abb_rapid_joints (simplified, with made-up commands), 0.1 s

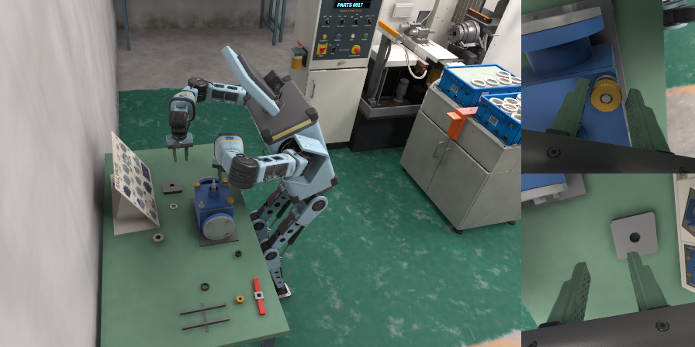R joints 122 19 -90 90 -83 92 -18, 504 -47 212, 0 0 -100, 100 -1 0, 38. L joints 137 32 -106 134 101 -75 162, 328 104 181, 1 0 -100, -91 43 -1, 38. Torso joints 426. Base. Camera 649 1460 1357, -26 -73 -63, -96 28 8
T_ROB_R: MoveAbsJ [122.1,18.6,-89.9,90.1,-82.5,92.3,-17.8], v10, fine, tool0;
T_ROB_R: g_MoveTo 38.4;
T_ROB_L: MoveAbsJ [136.5,32.0,-105.6,133.5,101.0,-74.8,162.4], v10, fine, tool0;
T_ROB_L: g_MoveTo 37.6;
Set_torso [426.3];
Set_base [0.0,0.0,0.0];

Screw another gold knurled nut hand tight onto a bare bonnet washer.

T_ROB_L: MoveAbsJ [136.2,32.1,-105.4,133.6,100.8,-75.1,159.3], v20, fine, tool0;
Set_base [0.1,0.0,0.0];
